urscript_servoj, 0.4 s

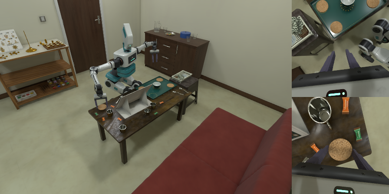R joints 89 114 -98 78 93 -81 13, 170 -725 42, 0 0 -100, -76 -65 0, 98. L joints 108 90 -82 129 108 -95 -2, 335 329 218, 18 -19 -97, -71 -71 0, 45. Torso joints 24. Base. Camera 1249 -1794 1245, -36 72 -59, 89 46 2
servoj([1.5457, 1.9851, -1.7160, 1.3530, 1.6184, -1.4066, 0.2246]) # right
rq_move(59) # right
servoj([1.8893, 1.5691, -1.4226, 2.2525, 1.8917, -1.6631, -0.0435]) # left
rq_move(166) # left
set_torso([0.024])
set_base([0.000, 0.000, 0.0000])

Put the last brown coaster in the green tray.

servoj([1.5617, 1.9799, -1.5608, 1.6111, 1.5763, -1.5732, 0.3863]) # right
rq_move(80) # right
servoj([1.8852, 1.5722, -1.4265, 2.2559, 1.8871, -1.6568, -0.0452]) # left
set_torso([0.026])
set_base([0.000, 0.000, 0.0003])
